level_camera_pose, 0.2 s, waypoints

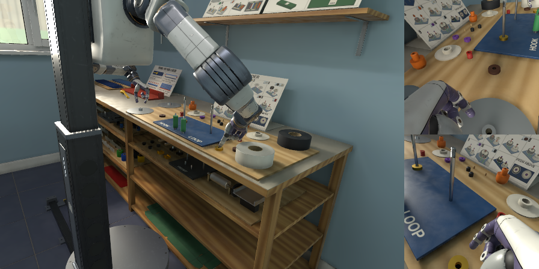R 105 360 949, -42 90 15, 34 0 94, 30, tips 15 16 125, 15 77 125, 6 43 74, -10 40 66, -21 39 60. L -352 340 1521, -3 90 -44, -100 0 8, 22, tips 15 -21 124, 15 -72 125, 6 -44 74, -10 -40 66, -22 -39 60. Base. Camera 1208, 2 33 94, 100 -5 0
R526590487458590515534500594030t500500500i500500500m500500500r500500500l500500500 L412585630497590456400500508022t500500500i500500500m500500500r500500500l500500500 B500500500

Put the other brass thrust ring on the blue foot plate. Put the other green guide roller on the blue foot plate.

R524594488459590515534500594029
